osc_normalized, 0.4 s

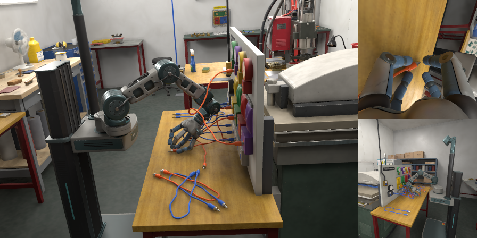R 373 -37 830, -70 -24 -67, -68 52 52, 40, tips 0 -29 157, 30 0 157, 0 30 157, -29 0 157. Base. Camera 522 -1462 1522, -8 93 -36, 100 6 -7

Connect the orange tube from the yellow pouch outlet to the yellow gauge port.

[0.003, 0.001, -0.035, 0.000, 0.001, 0.005, 0.65, 0.000, 0.029, 0.002, -0.017, 0.000, 0.000, 0.000, -0.023, 0.000, 0.022, 0.000, 0.000, 0.000, 0.000, 0.000]
